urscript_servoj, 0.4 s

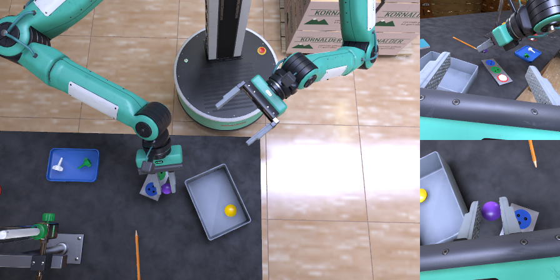R joints 72 60 -81 115 -139 66 64, 654 -304 103, 68 -2 -73, -2 -100 1, 28. L joints 33 18 -48 122 -147 43 10, 526 -104 198, 50 -86 -13, -86 -50 0, 110. Torso joints 630. Camera 742 -201 933, -24 4 -97, 14 99 0
servoj([1.2558, 1.0491, -1.4104, 2.0022, -2.4256, 1.1477, 1.1221]) # right
rq_move(191) # right
servoj([0.5822, 0.3152, -0.8376, 2.1368, -2.5743, 0.7559, 0.1784]) # left
rq_move(0) # left
set_torso([0.630])

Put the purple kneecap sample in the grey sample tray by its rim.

servoj([1.3288, 0.8813, -1.4218, 1.8832, -2.1970, 1.1341, 0.8412]) # right
rq_move(214) # right
servoj([0.5822, 0.3145, -0.8377, 2.1378, -2.5752, 0.7575, 0.1789]) # left
